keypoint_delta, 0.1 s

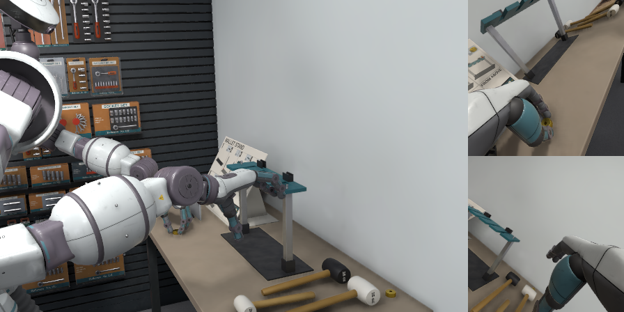R 40 392 1124, 46 82 34, 66 -57 49, 119, tips 21 -14 152, 30 130 154, 6 130 155. L -245 672 1780, 0 100 0, -99 0 15, 18, tips 21 -37 153, 30 -76 155, 6 -75 155. Base. Camera 693, -1 22 98, 100 4 0

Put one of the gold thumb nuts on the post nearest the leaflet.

R500500500i500500500m500500500 L499500501515500497486500501t502487497i499510497m500504498 B500500500
